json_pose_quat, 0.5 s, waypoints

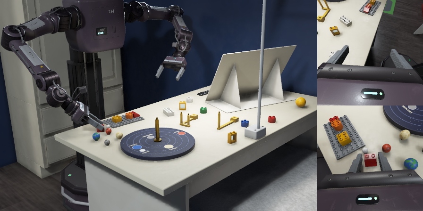R 539 -349 25, 41 65 -64, 85 -53 0, 41. L 408 166 112, 21 -79 -57, -97 -26 0, 110. Base. Camera 1842 -1195 604, -71 64 -31, 68 74 -3
{"right": {"position": [0.539, -0.349, 0.025], "rotation": [0.204, -0.793, -0.438, -0.371], "gripper": 0.041}, "left": {"position": [0.408, 0.166, 0.112], "rotation": [0.280, 0.703, -0.541, 0.366], "gripper": 0.110}, "base": [0.000, 0.000, 0.000]}

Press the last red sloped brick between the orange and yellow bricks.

{"right": {"position": [0.539, -0.349, 0.023], "rotation": [0.203, -0.793, -0.438, -0.371], "gripper": 0.001}, "left": {"position": [0.407, 0.166, 0.112]}}
